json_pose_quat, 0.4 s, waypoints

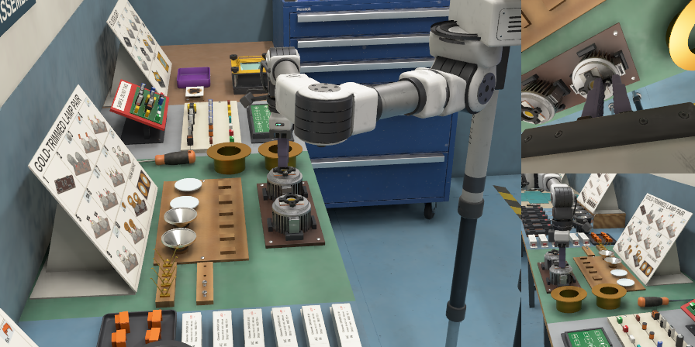R 563 -174 88, 0 0 -100, -26 -96 0, 14. Base. Camera 766 1242 741, -10 -90 -43, -99 12 -2
{"arm": {"position": [0.563, -0.174, 0.088], "rotation": [0.000, -0.991, 0.132, -0.001], "gripper": 0.014}, "base": [0.000, 0.000, 0.000]}

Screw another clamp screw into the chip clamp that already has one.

{"arm": {"rotation": [0.000, -0.936, -0.352, 0.003]}}
